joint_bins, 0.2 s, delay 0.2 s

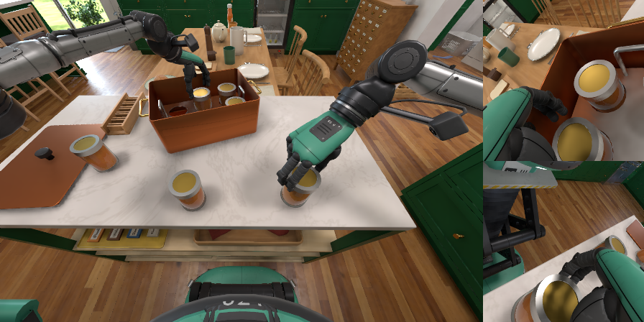R joints 89 66 -75 124 123 -79 -61, 337 -132 120, -1 0 -100, -47 88 1, 62, tips 16 7 125, 24 84 125, 5 83 125, -10 43 56, -22 41 51. L joints 105 31 -97 61 95 -52 5, 710 153 119, 0 -2 -100, -91 43 -1, 76, tips 15 -1 124, 23 -92 126, 6 -92 125, -10 -40 65, -21 -39 59. Torso joints 215. Base. Head 0 43. Camera 151 0 416, 61 0 -79, 0 -100 0

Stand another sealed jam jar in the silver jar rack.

137 108 130 111 119 135 160 125 128 128 128 128 128 128 128 128 128 128 128 128 128 128 128 129 160 138 157 137 117 101 223 128 128 128 128 128 128 128 128 128 128 128 128 128 128 128 128 128 128 128 128 128
